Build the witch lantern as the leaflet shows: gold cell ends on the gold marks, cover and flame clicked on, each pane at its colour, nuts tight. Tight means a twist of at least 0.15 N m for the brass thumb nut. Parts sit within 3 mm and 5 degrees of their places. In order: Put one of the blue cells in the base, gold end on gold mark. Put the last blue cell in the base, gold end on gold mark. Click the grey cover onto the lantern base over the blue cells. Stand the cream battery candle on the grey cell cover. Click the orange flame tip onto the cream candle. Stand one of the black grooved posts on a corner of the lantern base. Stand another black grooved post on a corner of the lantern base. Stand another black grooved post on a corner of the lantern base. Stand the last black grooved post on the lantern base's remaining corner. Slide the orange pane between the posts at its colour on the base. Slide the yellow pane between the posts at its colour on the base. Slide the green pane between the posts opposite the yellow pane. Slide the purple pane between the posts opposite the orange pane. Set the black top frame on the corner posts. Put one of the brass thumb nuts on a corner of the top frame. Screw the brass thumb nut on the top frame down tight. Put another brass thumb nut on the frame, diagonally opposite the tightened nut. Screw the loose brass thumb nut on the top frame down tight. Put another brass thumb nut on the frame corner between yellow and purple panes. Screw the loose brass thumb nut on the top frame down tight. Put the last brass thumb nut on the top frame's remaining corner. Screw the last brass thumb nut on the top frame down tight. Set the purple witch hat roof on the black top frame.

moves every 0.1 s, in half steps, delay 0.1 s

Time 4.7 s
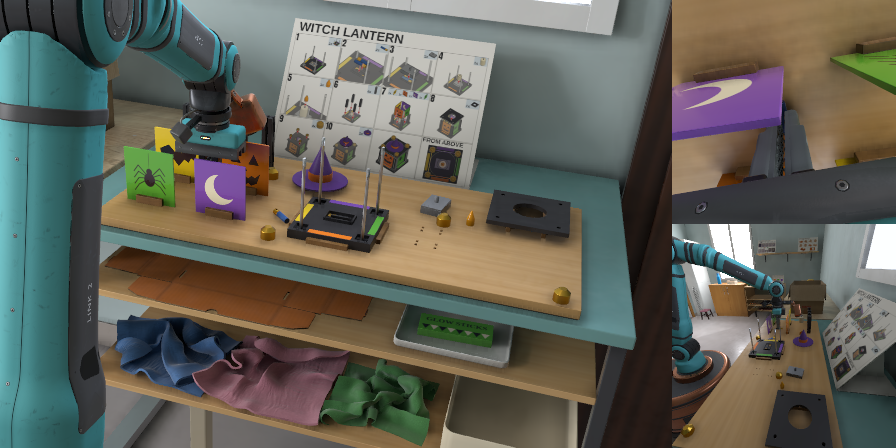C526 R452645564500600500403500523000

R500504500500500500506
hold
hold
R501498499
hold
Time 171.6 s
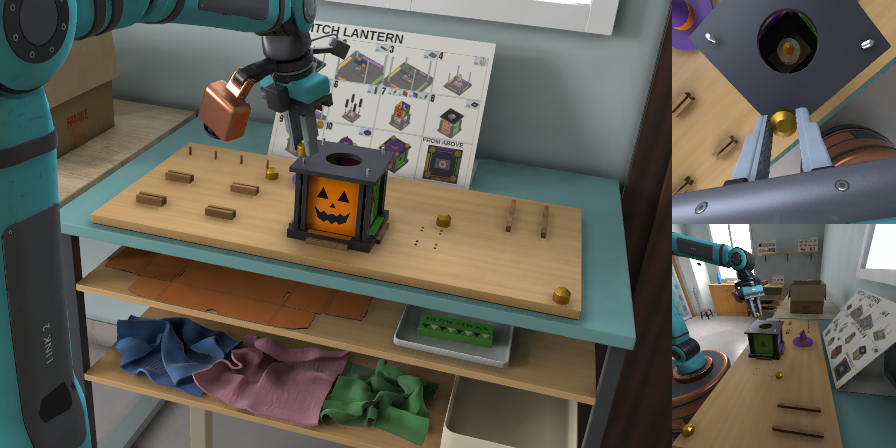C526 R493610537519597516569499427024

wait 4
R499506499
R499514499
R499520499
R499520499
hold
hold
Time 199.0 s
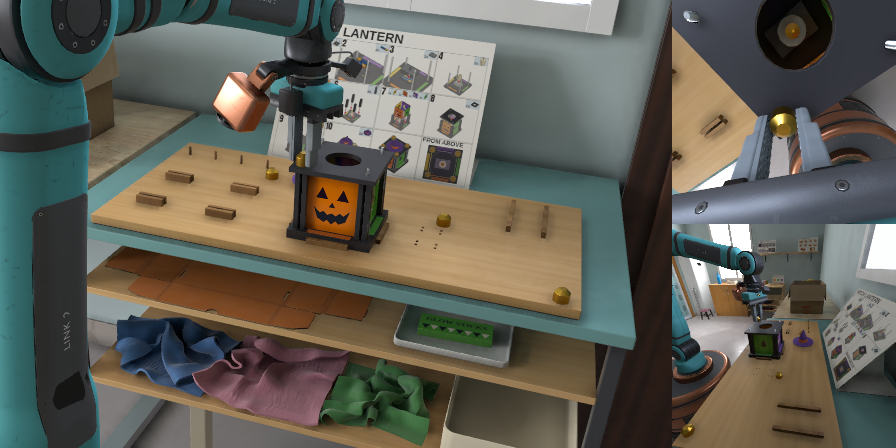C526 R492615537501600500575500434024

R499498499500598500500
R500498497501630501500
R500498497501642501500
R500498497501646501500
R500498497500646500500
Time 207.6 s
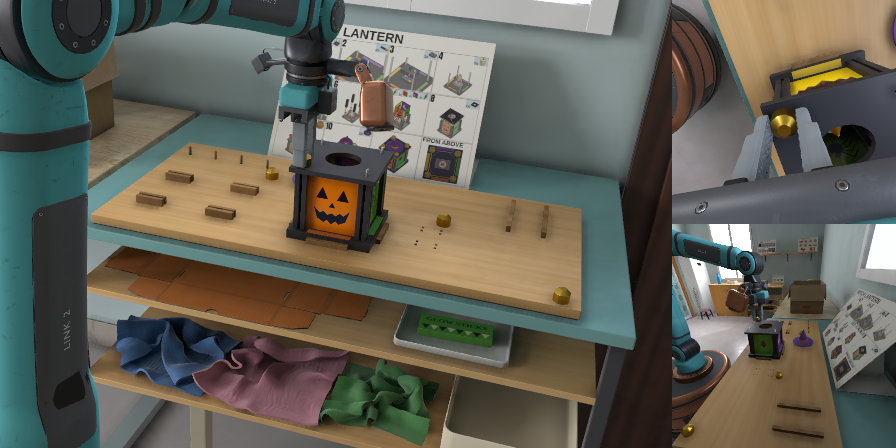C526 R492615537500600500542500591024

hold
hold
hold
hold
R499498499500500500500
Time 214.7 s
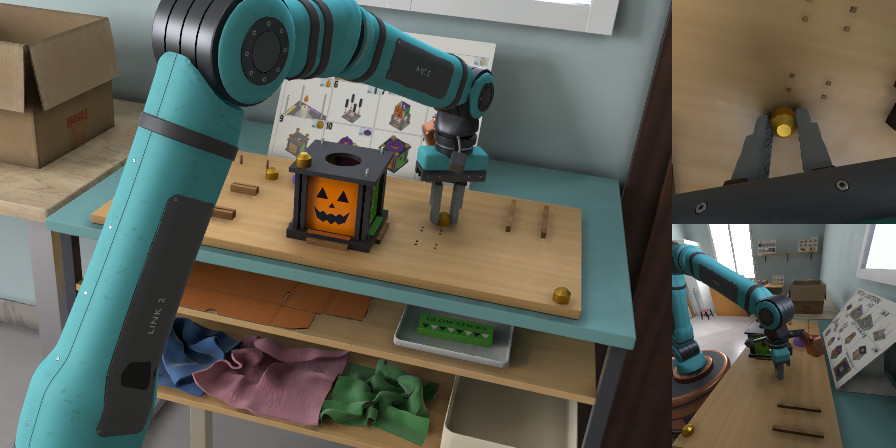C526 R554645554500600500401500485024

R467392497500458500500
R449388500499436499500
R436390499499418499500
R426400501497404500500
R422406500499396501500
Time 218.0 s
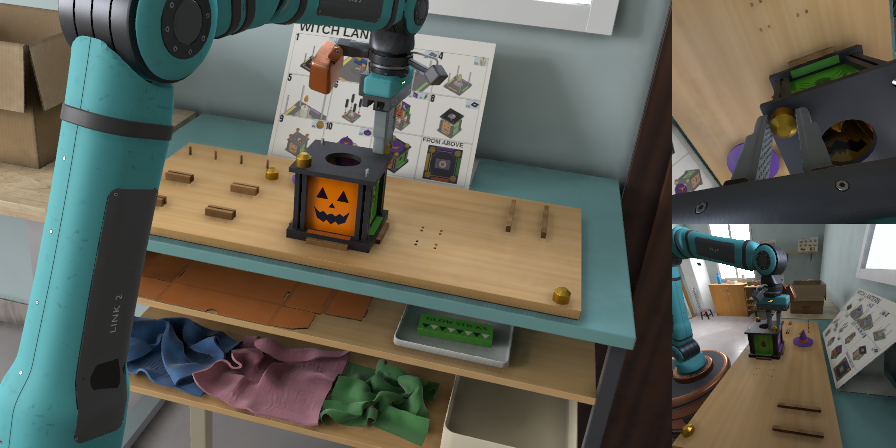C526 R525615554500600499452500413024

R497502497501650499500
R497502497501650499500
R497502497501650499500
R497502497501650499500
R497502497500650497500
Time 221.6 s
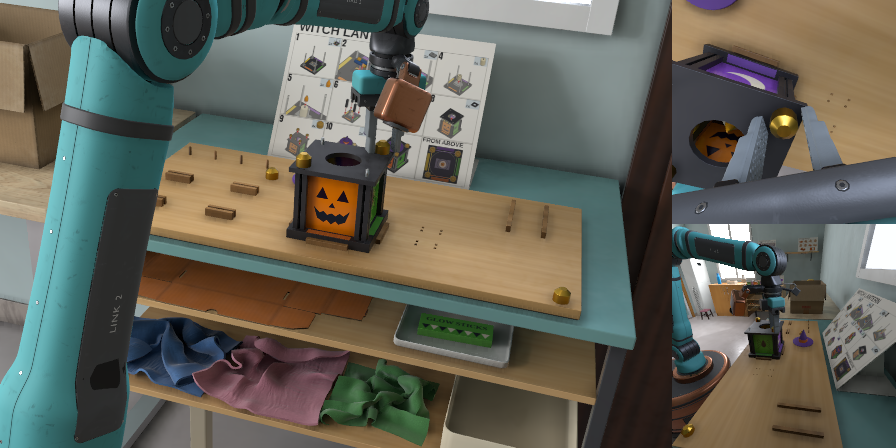C526 R525615554500600500593500536034

R499498499499354499500
R497498497500354500500
R499498499499352501500
R499496499500352500500
R497496500500352500500
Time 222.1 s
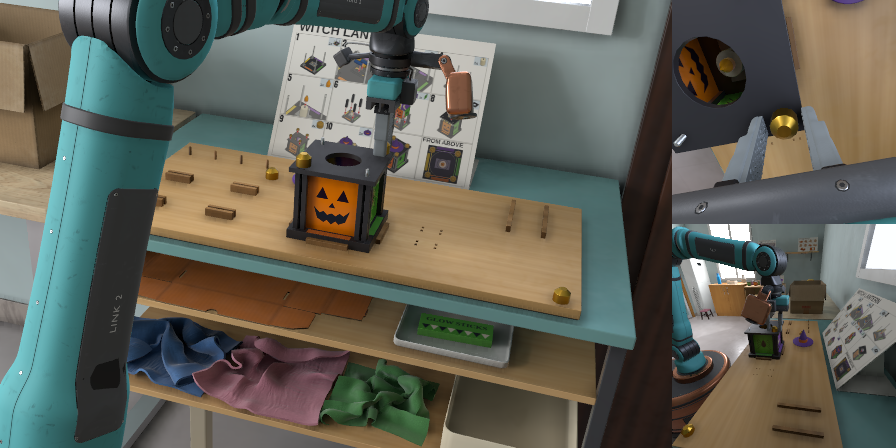C526 R525615554500600499518501598034

R496496499500354500500
R497496497500354500500
R499496499500354500500
R499496499499354501500
R499498499499354501500
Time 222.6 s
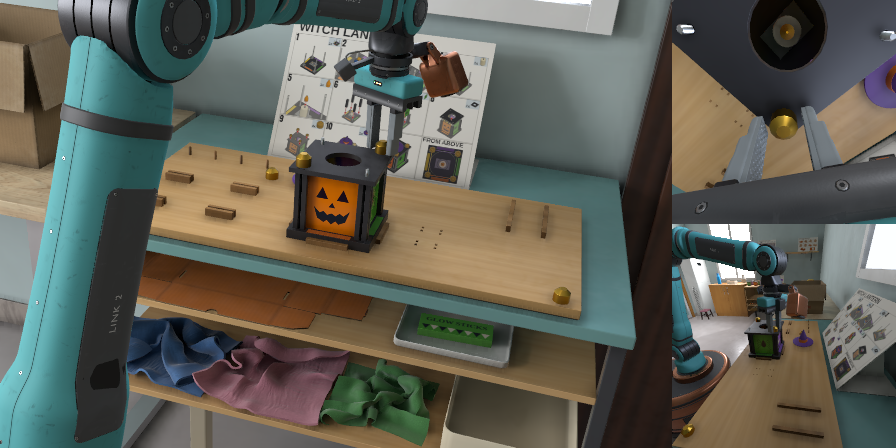C526 R525615554501600499425501566034

R499498499499354501500
R499498499500354503500
R499496499500354503500
R499496499499352501500
R499496499499352501500
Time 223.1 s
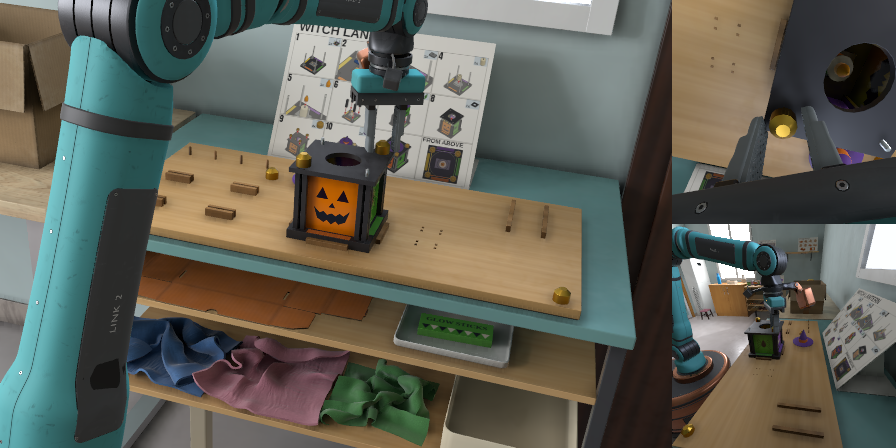C526 R525615554501600499405500470034

R499496499499352501500
R499496499499354501500
R499498499499354501500
R499498499499354501500
R499498499499354501500
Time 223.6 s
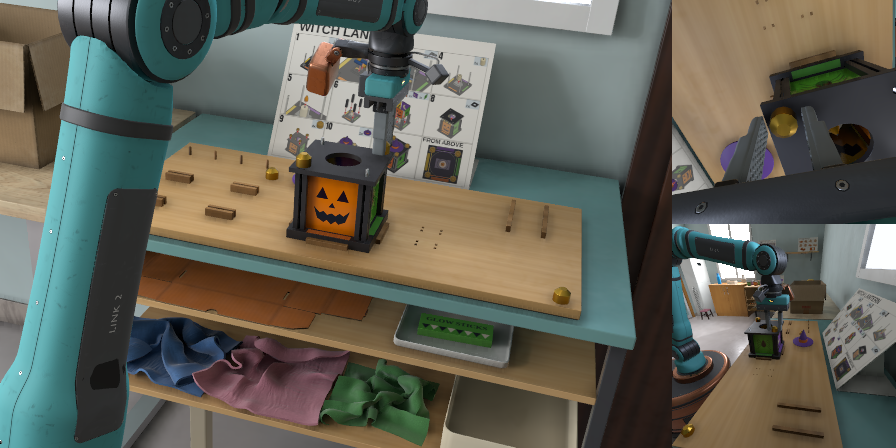C526 R525615554501600499477500403034

R499496499499354501500
R499496499499378501500
R499496499500422500500
hold
R499498499500488500500
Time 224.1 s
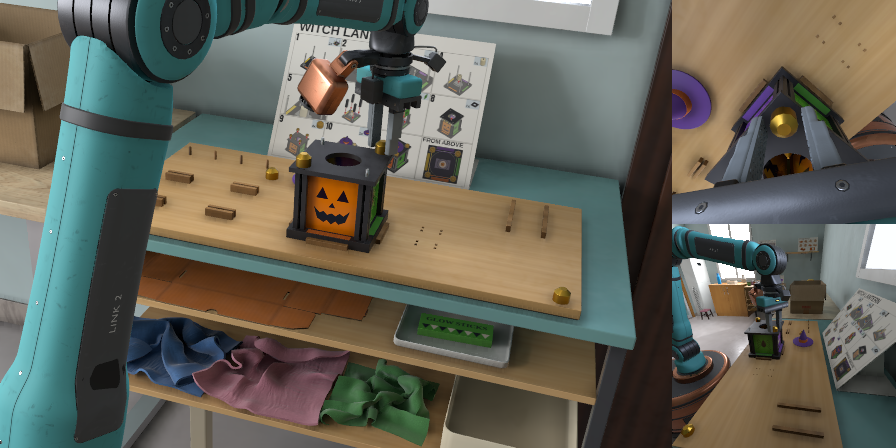C526 R525615554501600500563499422034

hold
hold
hold
R499496499500502500466
hold
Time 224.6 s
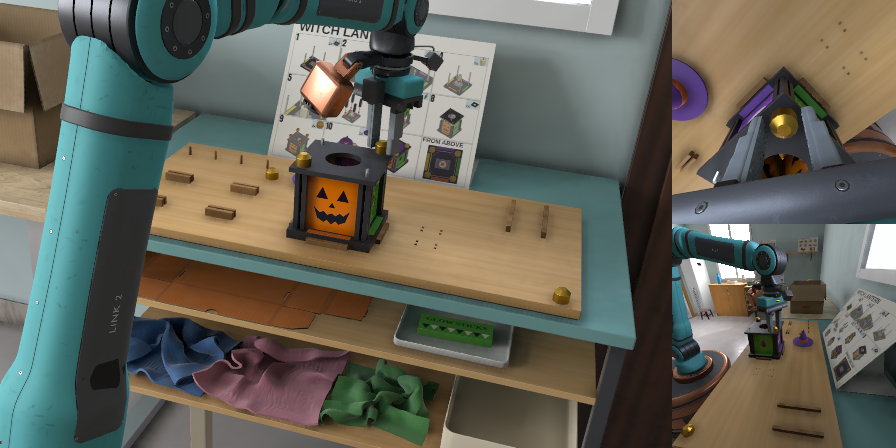C526 R525615554500600500567499426034

hold
hold
R499498499500506500500
R499498499500544500500
R499498499501590499500
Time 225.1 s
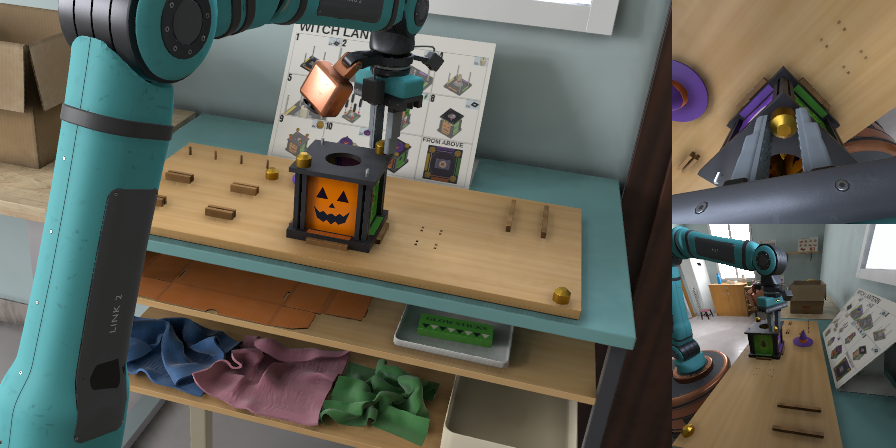C526 R525615554500600500565499424024

R499498499501626499500
R499498499501642499500
R499498499501644499500
R499498499501646499500
R499498499501646499500
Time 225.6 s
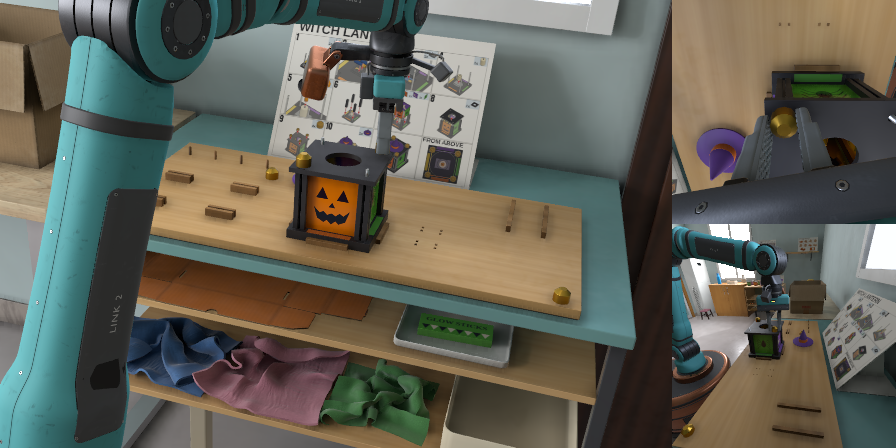C526 R525615554500600499484499401024

R499498499501648499500
R499498499501648499500
R499498499501646499500
R499498499500646497500
R499498499500646497500
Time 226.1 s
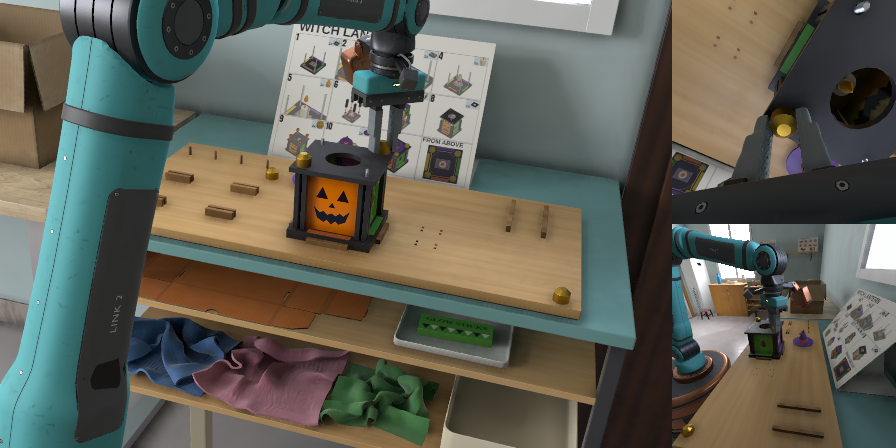C526 R525615554500600499407499463024

R499498499501648496500
R499498499501648496500
R499498499501648496500
R499498499500646497500
R497498497500646497500
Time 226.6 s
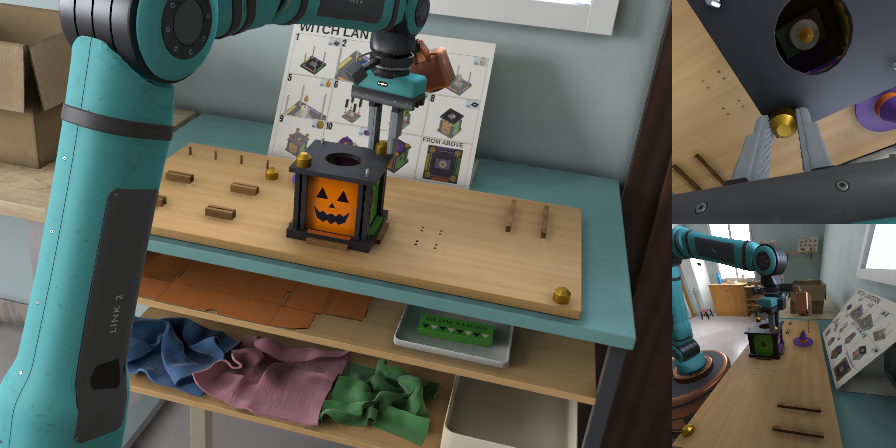C526 R525615554500600500420500561024

R497498497500646497500
R497498497500646497500
R497498497499648499500
R497498497500648500500
R499498499500648500500
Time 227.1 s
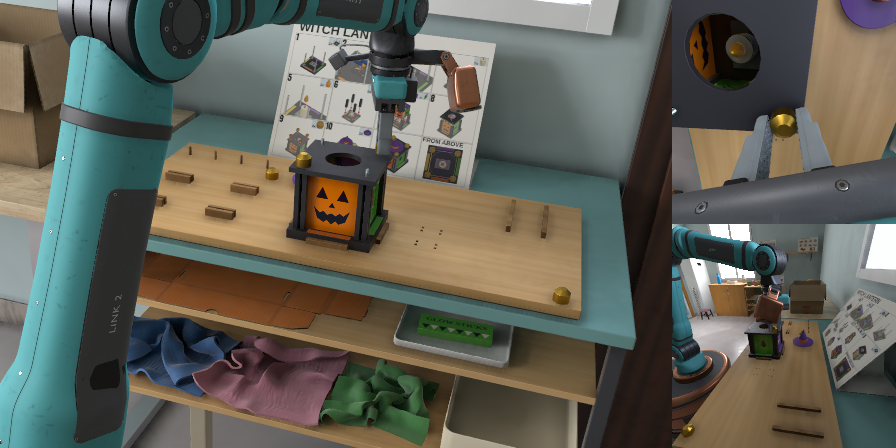C526 R525615554501600500511500599024

R499498499500646500500
R499498499500646500500
R499498499501646499500
R499498499501648499500
R499498499501648499500
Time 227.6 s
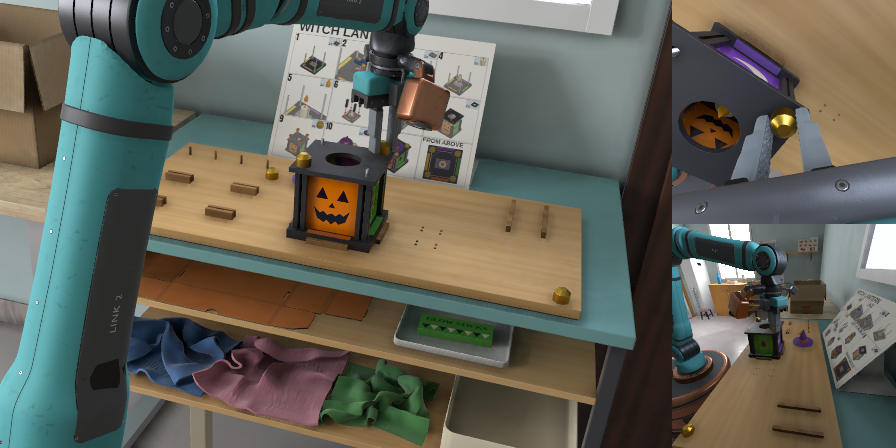C526 R525615554500600500591500542024

R499498499501640499500
R499498499500600500500
R499496499500556500500
hold
hold
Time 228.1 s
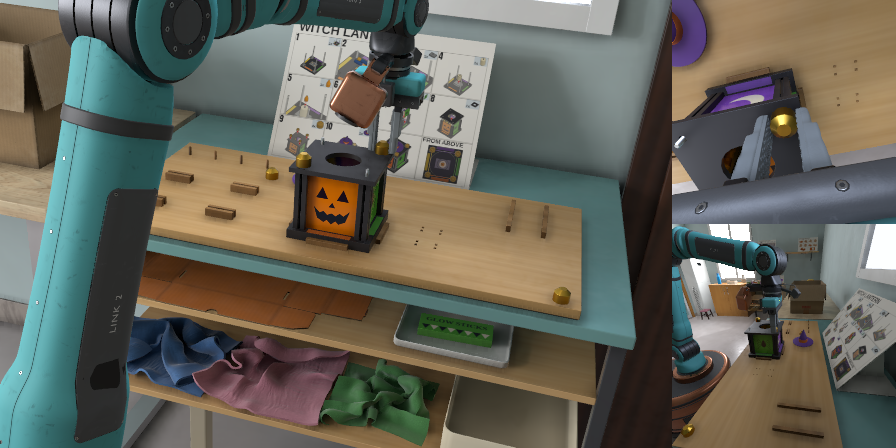C526 R525615554500600499595499470024

hold
hold
R499496499500500500510
hold
hold
hold
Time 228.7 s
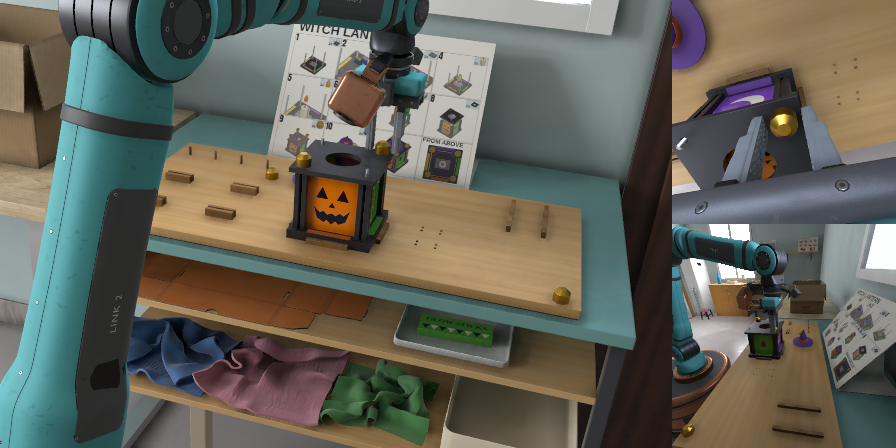C526 R525615554500600499595500468034

R497498497500476500500
R497498497500432500500
R499498499500390500500
R499498499500366500500
R499498499500356500500
R499498499499354499500
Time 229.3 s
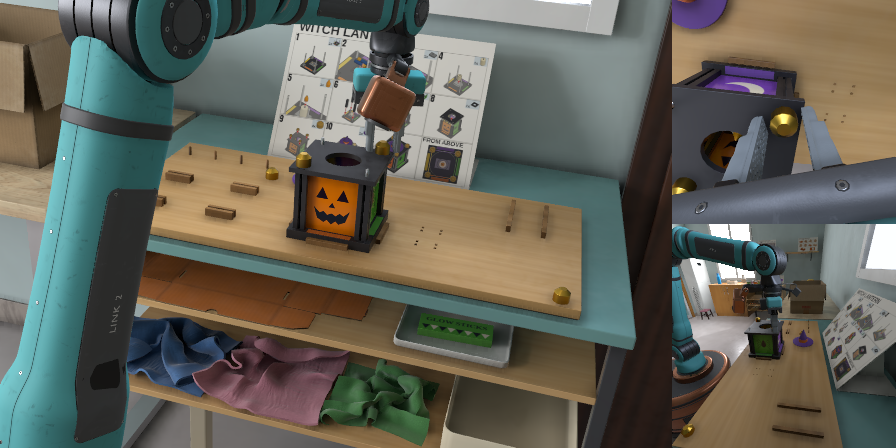C526 R525615554500600500599500515034

R499496499499352499500
R497496500500352500500
R497496500500354500500
R499498499500354500500
R497498497500354500500
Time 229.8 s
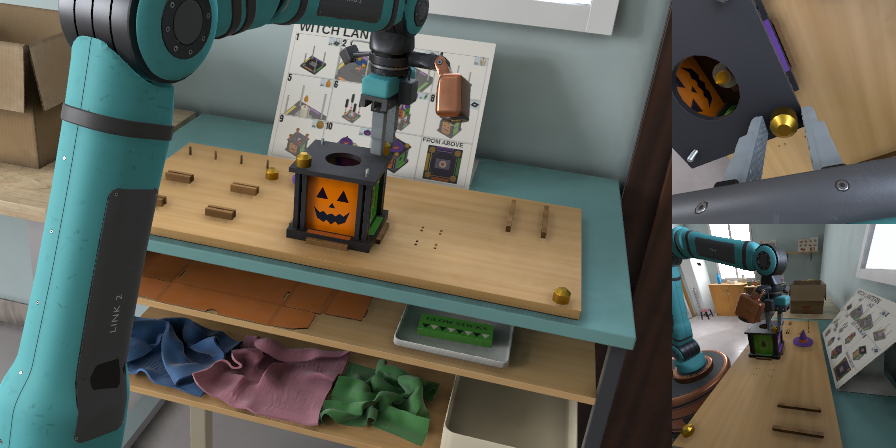C526 R525615554500600499538500593034

R497498497500354500500
R499498499500354500500
R499496499500354500500
R499496499500352500500
R499496499499352501500
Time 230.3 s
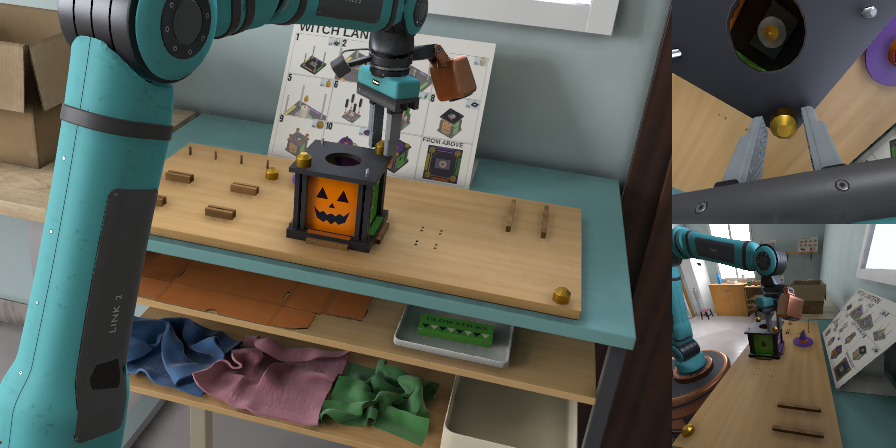C526 R525615554501600499441501580034

R499498499499352501500
R499498499499354501500
R499498499499354501500
R499496499499354501500
R499498499499354501500
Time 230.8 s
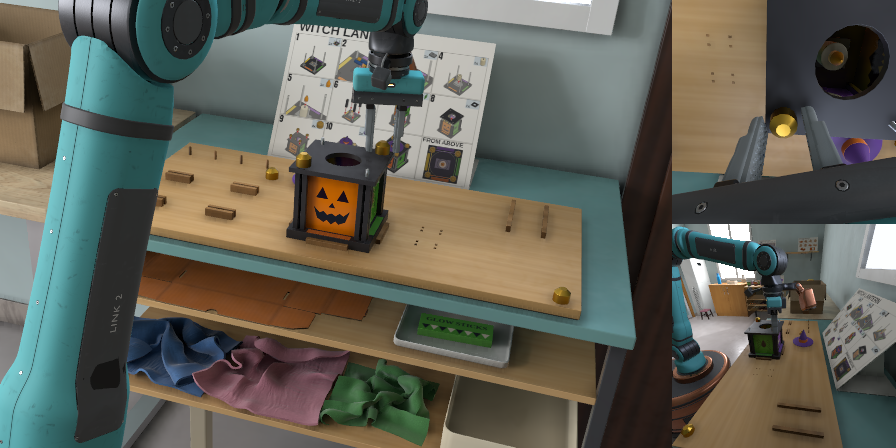C526 R525615554501600499400501490034

R499498499500354503500
R499498499500354503500
R499496499499354501500
R499496499499352501500
R499498499499352501500
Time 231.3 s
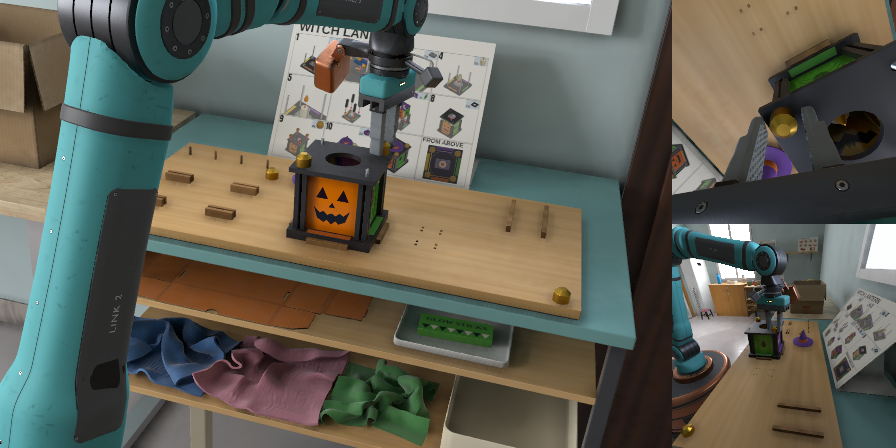C526 R525615554501600500457500410034

R499498499499352501500
R499498499499354501500
R499498499499378501500
R499496499500422500500
hold
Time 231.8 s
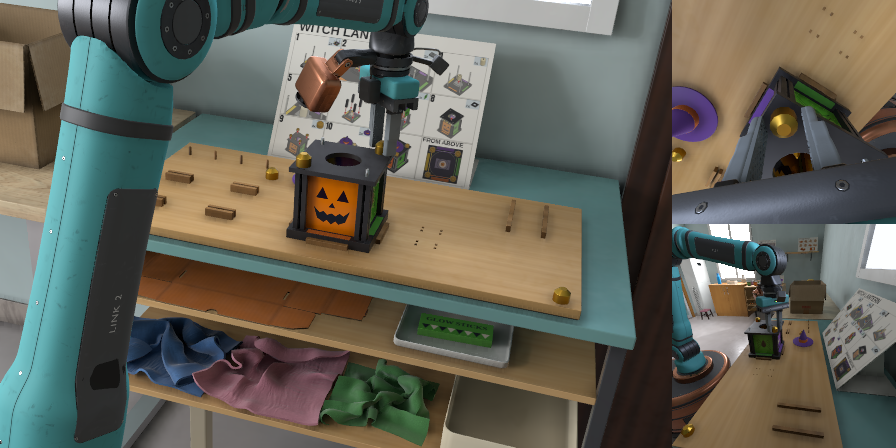C526 R525615554500600500554499416034

hold
hold
hold
R499498499499500499466
hold
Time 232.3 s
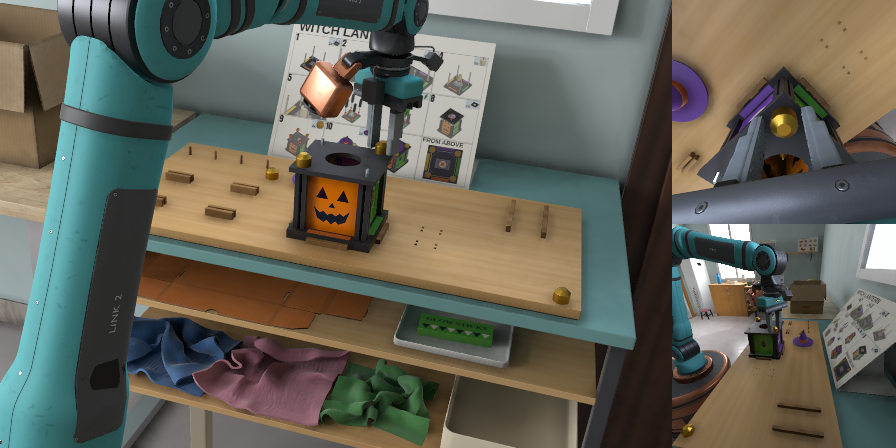C526 R525615554501600500566499425034

hold
R499498499500500500500
R499498499500508500500
R499498499500546500500
R499498499500590500500
R499498499501626499500
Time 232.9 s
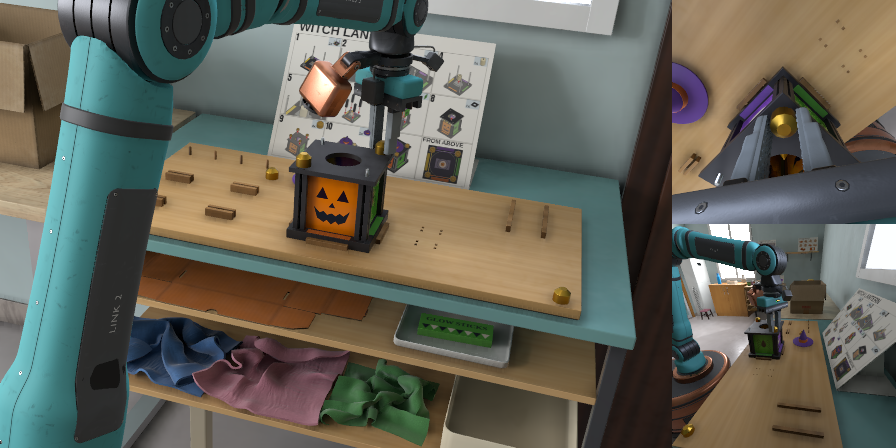C526 R525615554501600499562499421024

R499498499501640499500
R499498499501644499500
R499498499501646499500
R499498499501646499500
R499498499501648499500
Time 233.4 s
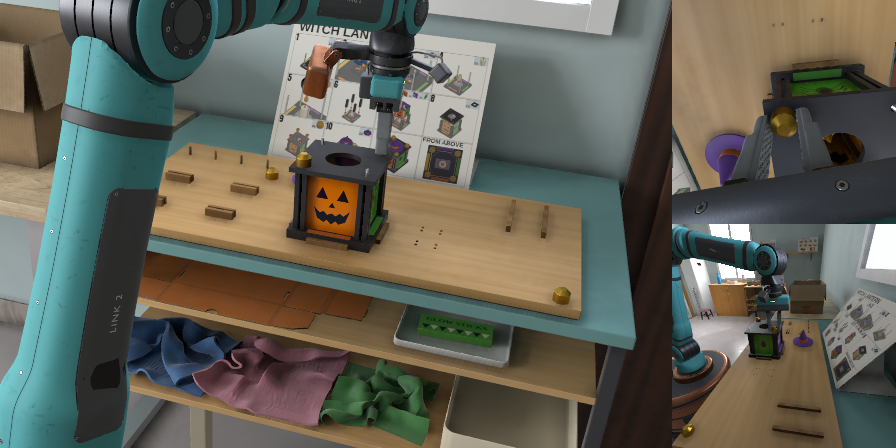C526 R525615554500600499474499404024

R499498499503646497500
R499498499503646497500
R499498499501646496500
R497498497501648496500
R497498497501648496500
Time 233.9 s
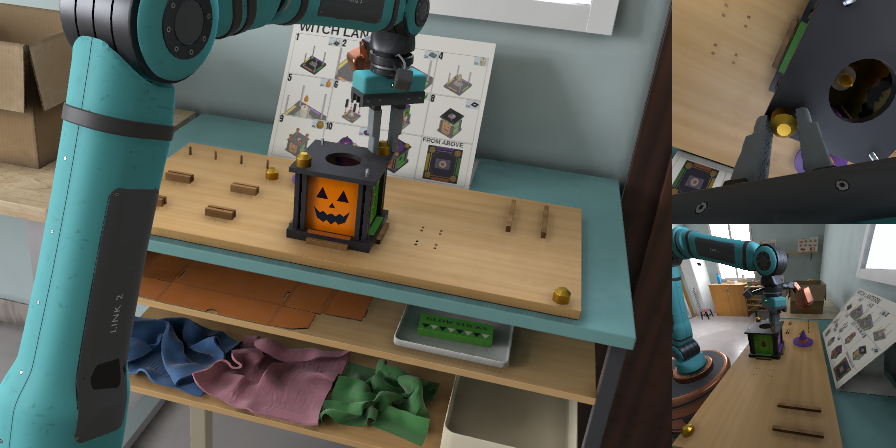C526 R525615554500600499404500473024

R497498497501646496500
R497498497500646497500
R497498497500646497500
R497498497500648497500
R497498497500646497500
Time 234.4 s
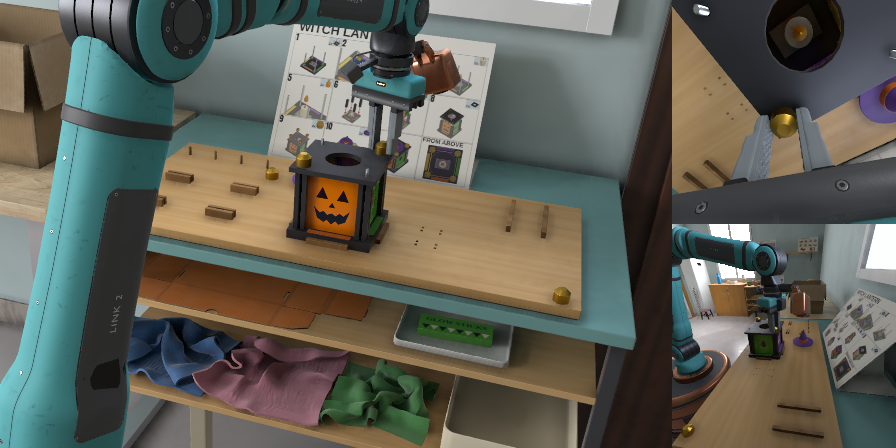C526 R525615554500600500427500568024

R497498497500646497500
R497498497500646500500
R497498497500648500500
R497498497500648500500
R497498497501646499500
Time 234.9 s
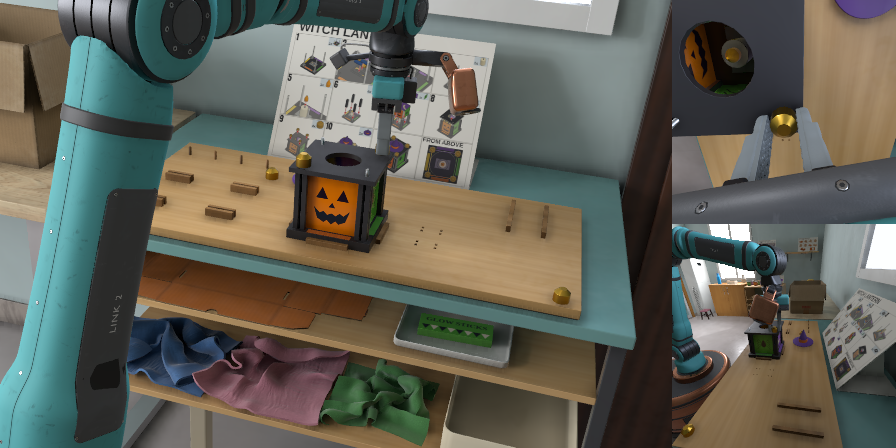C526 R525615554501600500521500598024

R497498497501646499500
R499498499501646499500
R497498500500646500500
R497498500500646500500
R499498499501640499500
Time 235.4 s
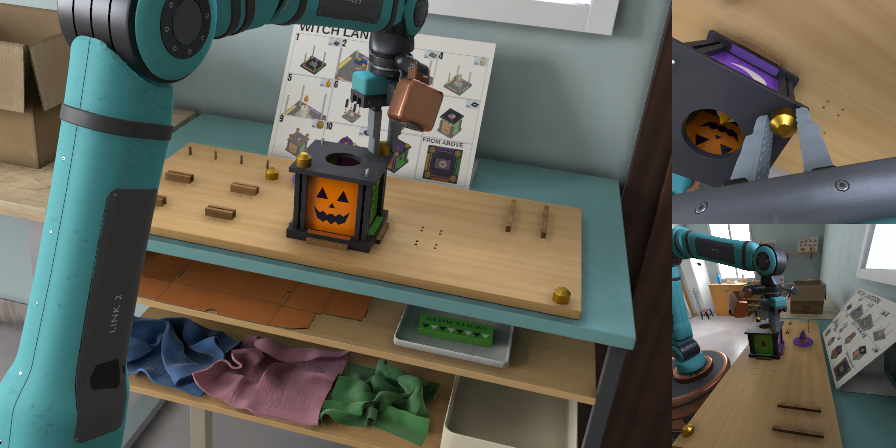C526 R525615554501600500594500533024

R499498499501602499500
hold
hold
R499498499500506500500
hold
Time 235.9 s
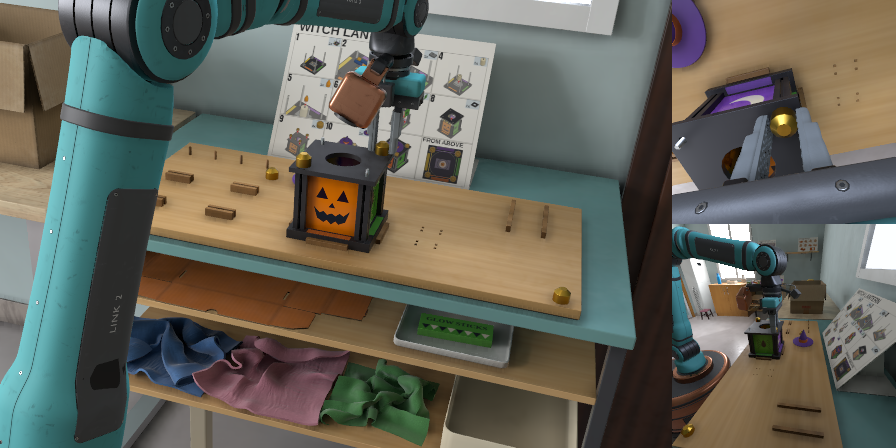C526 R525615554501600499595499469024

hold
hold
R499498499500500500510
hold
hold
hold
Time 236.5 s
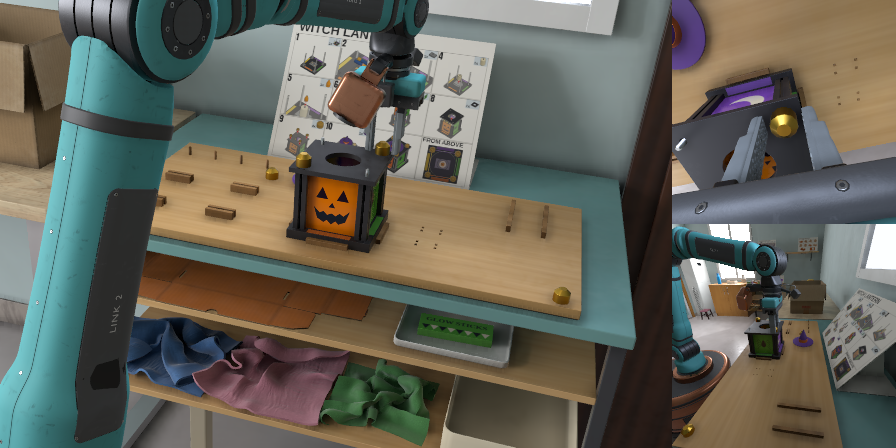C526 R525615554500600499595499468034

R497496497500476500500
R497496497500432500500
R499496499500390500500
R499498499500364500500
R497498500500356500500
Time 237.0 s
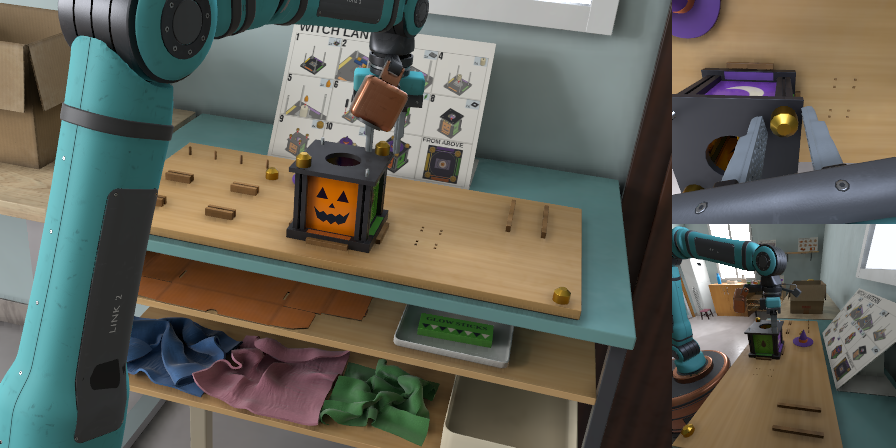C526 R525615554500600500600500506034

R497498500500354500500
R497496500499354499500
R499496499499354499500
R499498499500352500500
R499498499500352500500
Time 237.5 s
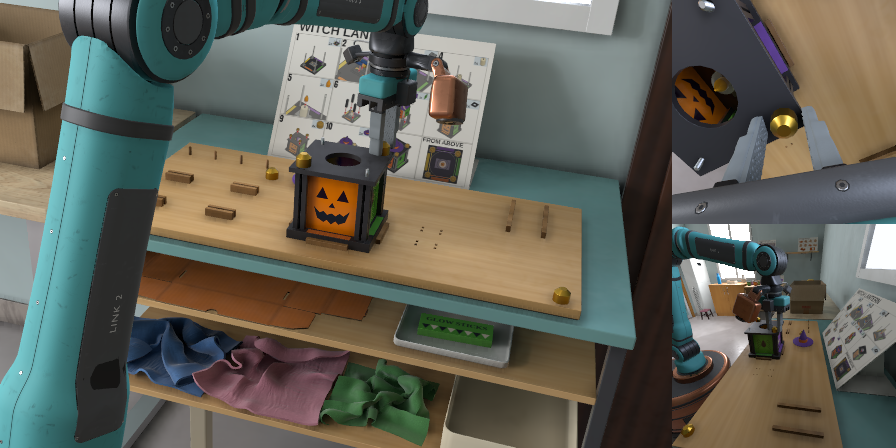C526 R525615554501600499547500588034

R499498499500352500500
R497496497500354500500
R497496497500354500500
R497496497499354501500
R499498499499354501500
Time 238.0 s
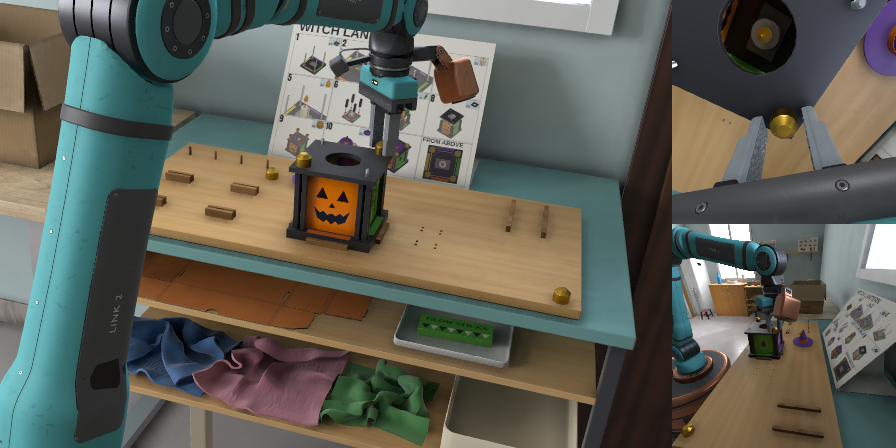C526 R525615554501600499449501586034

R499498499499354501500
R499498499500354500500
R499496499501354501500
R499496499501352501500
R499498499499352501500
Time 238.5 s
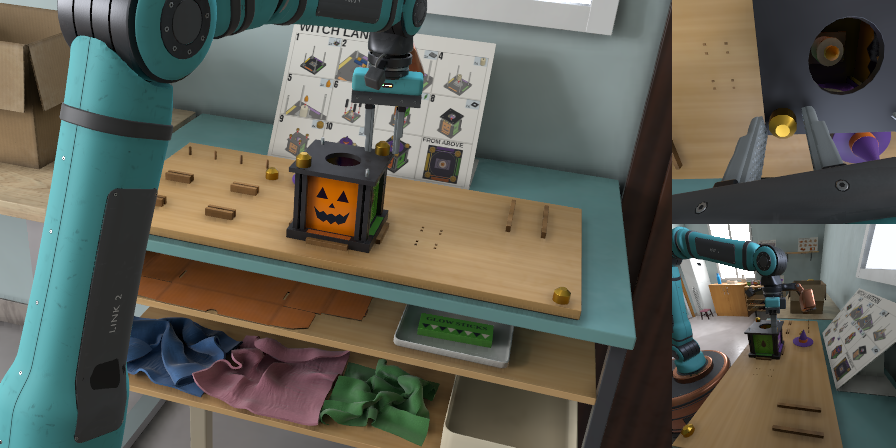C526 R525615554501600499400501501034

R499498499499352501500
R499498499499354501500
R499496499499354501500
R499496499499354501500
R499498499499354501500
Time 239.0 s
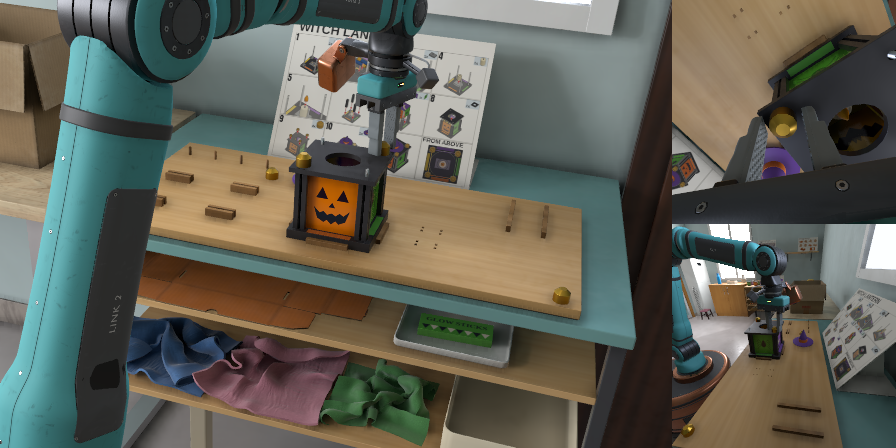C526 R525615554501600499448500414034

R499498499499354501500
R499498499499354501500
R499498499499354501500
R499496499499378501500
R499498499500422500500
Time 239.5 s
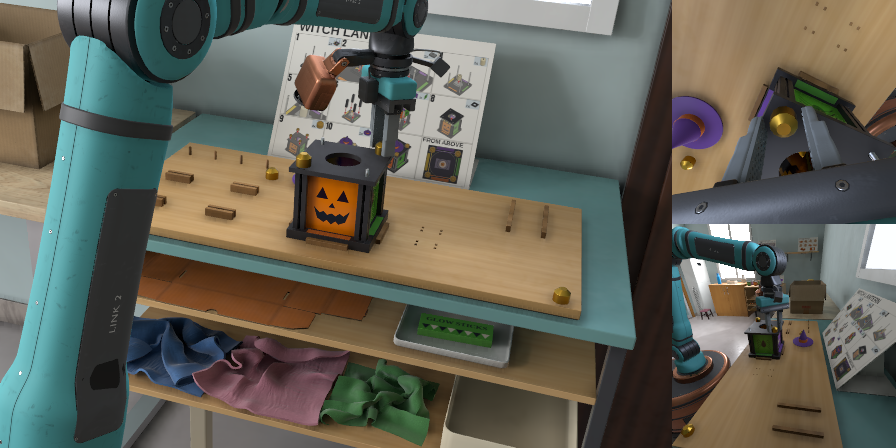C526 R525615554500600500546500411034

R499498499499462499500
R499498499
hold
hold
R499496499500502500466
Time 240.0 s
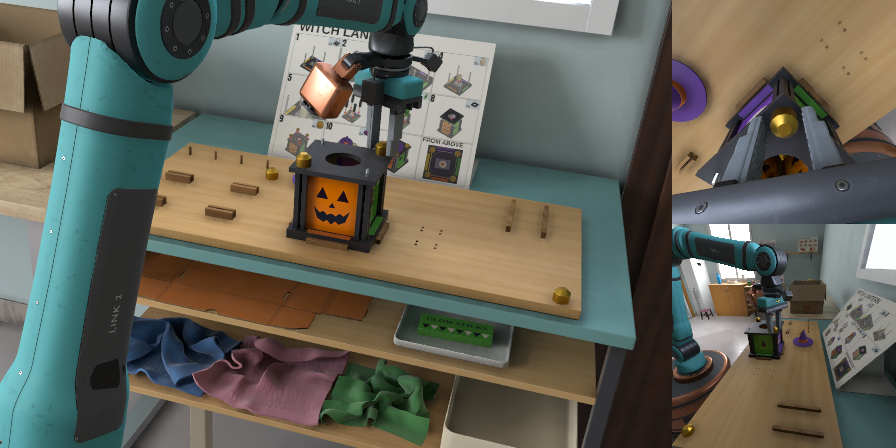C526 R525615554501600499567499426034

hold
hold
hold
R499498499500508500500
R499498499500546500500
R499498499501590499500
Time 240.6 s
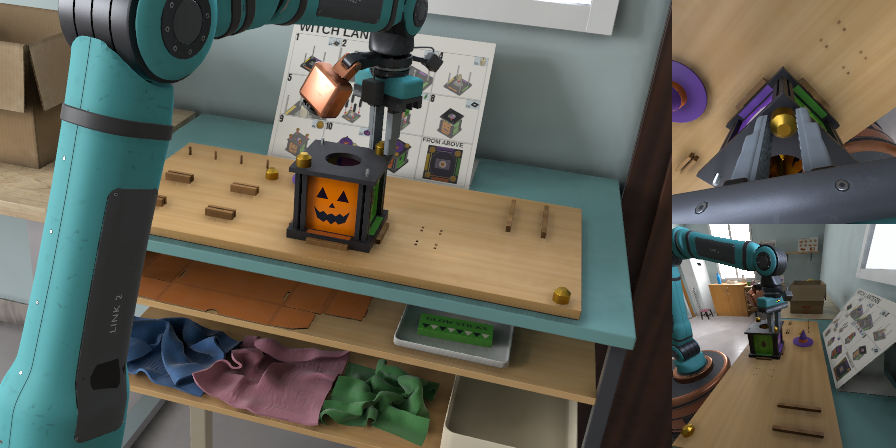C526 R525615554501600499566499425024

R499498499501624499500
R499498499501640499500
R499498499501644499500
R499498499501646499500
R499498499503646497500
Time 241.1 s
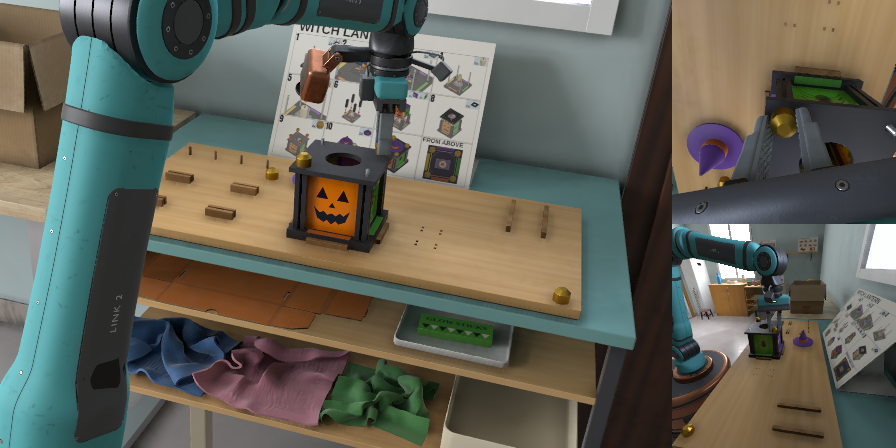C526 R525615554500600499494499400024

R499498499503648497500
R497498497503648497500
R497498497503646497500
R497498497503646497500
R497498497503646497500
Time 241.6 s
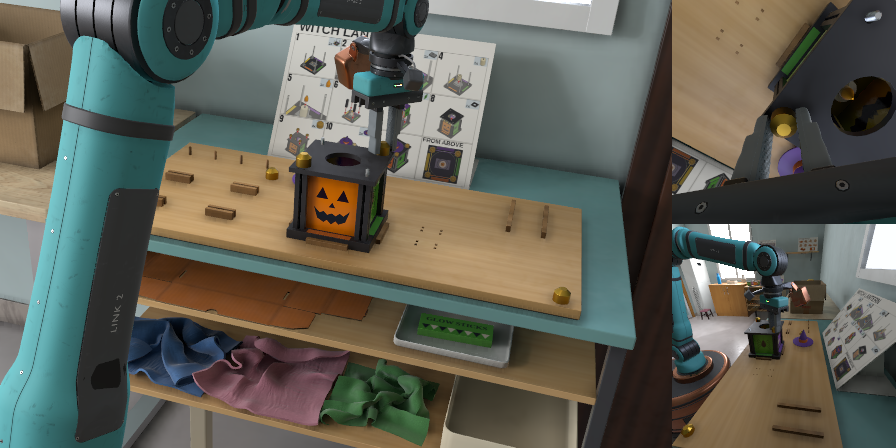C526 R525615554500600499411500454024

R497498497501648499500
R497498497500648497500
R497498497500646497500
R497498497500646497500
R497498497500646497500
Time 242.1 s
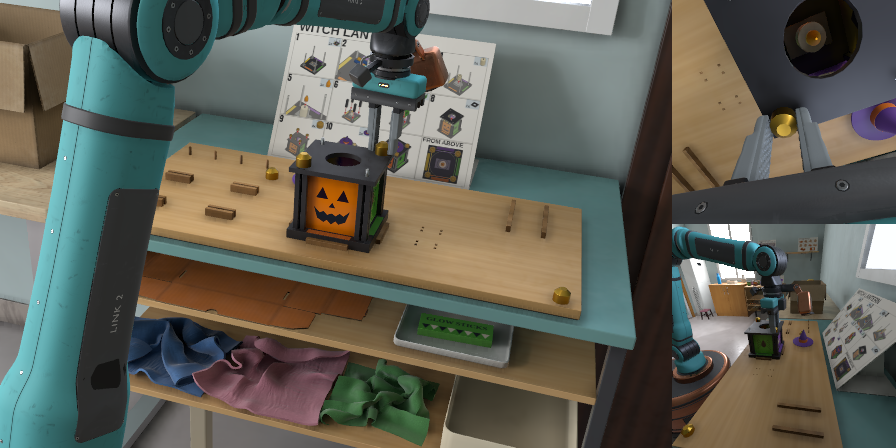C526 R525615554500600500415500552024

R497498497500648497500
R497498497500648497500
R497498497499646499500
R497498497500646500500
R496498499500646500500
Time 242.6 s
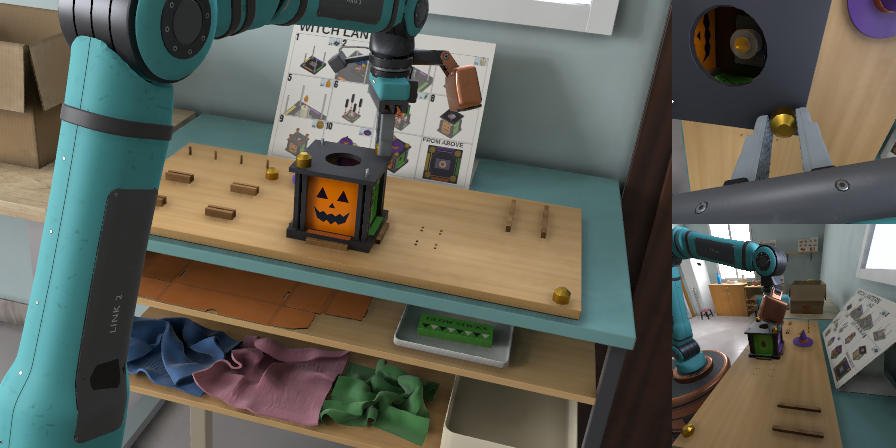C526 R525615554501600500501500600024

R496498499501648499500
R496498499501648499500
R496498499501646499500
R496498499501646499500
R499496499501646499500
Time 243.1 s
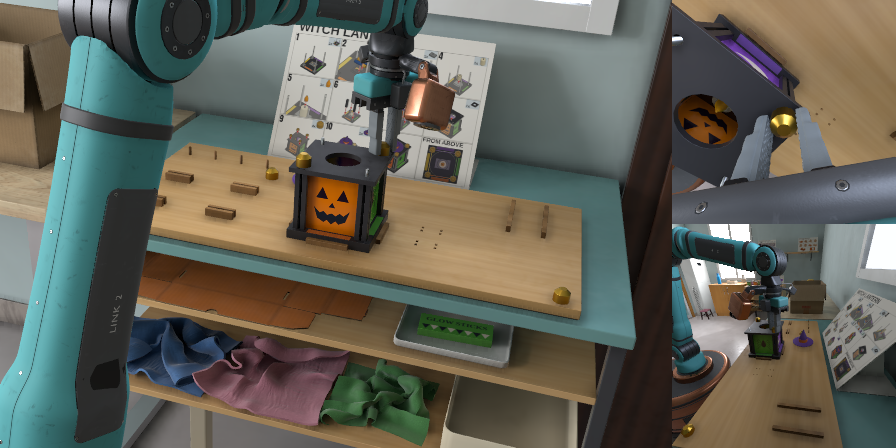C526 R525615554501600499586499551024

R499496499501640499500
R499496499500602500500
hold
hold
hold
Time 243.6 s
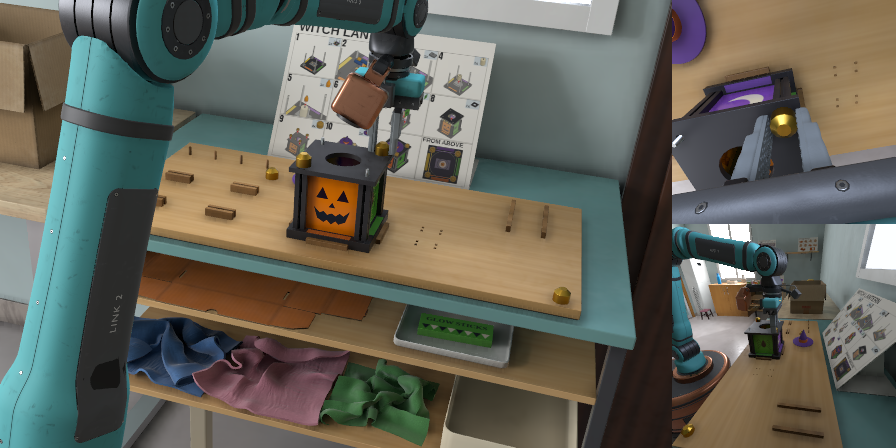C526 R525616554501600499596499471024

hold
hold
R497496500501500499510
hold
hold
R499498499
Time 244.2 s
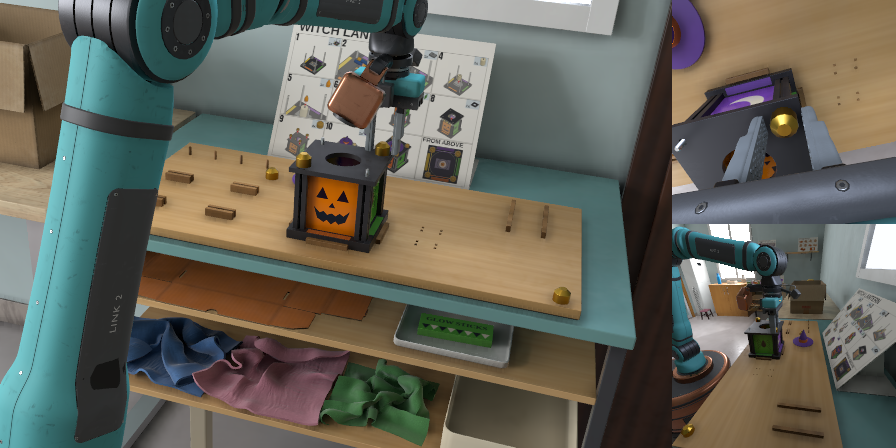C526 R525615554501600499595499469034

R499498499500478500500
R499498499499438501500
R499498499499398501500
R499498499499376501500
R497498497500366500500
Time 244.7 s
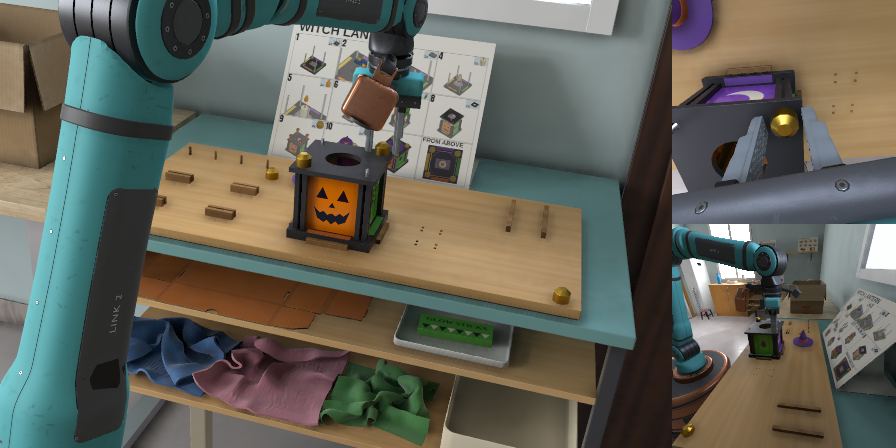C526 R525615554501600499600499494034

R497496497500364500500
R497496497500364500500
R499496499500364500500
R499498499500364500500
R499498499500364500500
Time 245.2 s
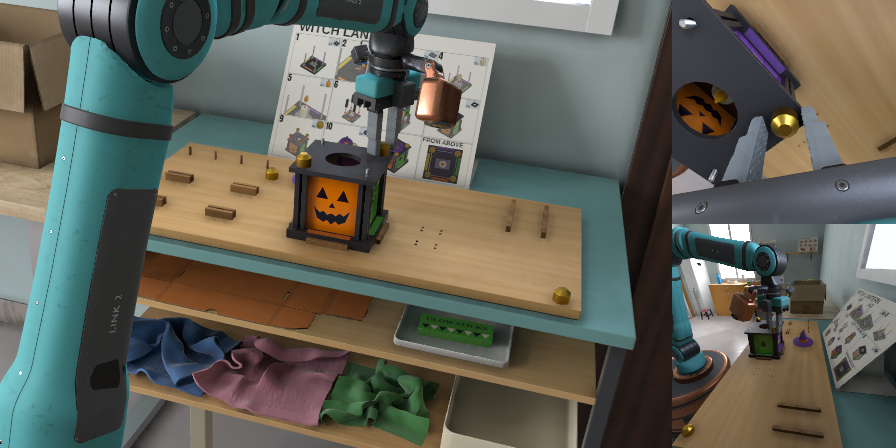C526 R525615554500600499563500577034

R499498499500366500500
R499498499500366500500
R499496499500364500500
R499496499500364500500
R499496499500364500500
